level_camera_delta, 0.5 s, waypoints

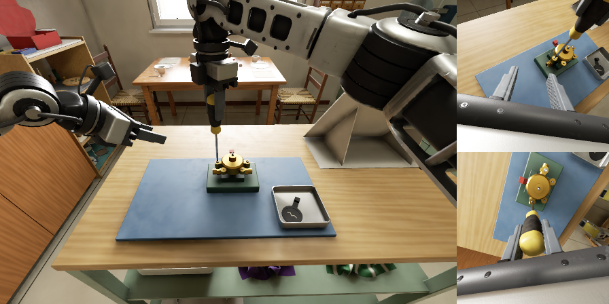R -32 218 407, 0 100 0, 59 0 -81, 29. L -177 253 363, 49 67 55, 75 0 -66, 48. Base. Head -6 40. Camera 479, 0 65 76, 100 0 0

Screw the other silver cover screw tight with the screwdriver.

R501500500501366501490 L501500500 B500500500 E500500
